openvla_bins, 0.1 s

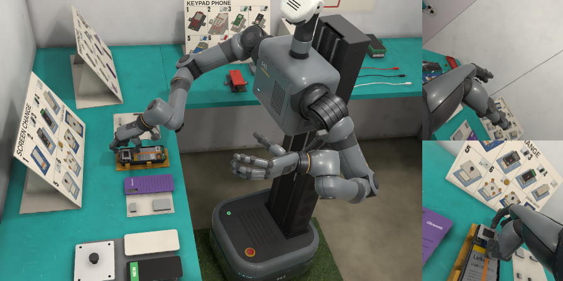R -310 43 1565, -17 73 66, -99 -10 -14, 13, tips 17 25 108, 26 64 109, 6 44 69, -13 41 62. L 97 19 1145, -85 -46 26, 50 -56 66, 96, tips 17 13 122, 29 -106 123, 6 -107 125, -18 -107 121. Base. Camera 1164, 7 -73 -68

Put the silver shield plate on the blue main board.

127 126 133 128 128 128 28 128 128 128 128 128 128 128 128 128 128 128 128 128 128 128 128 128 128 255 128 128 128 128 128 128 128 128 128 128 128 128 128 128 128
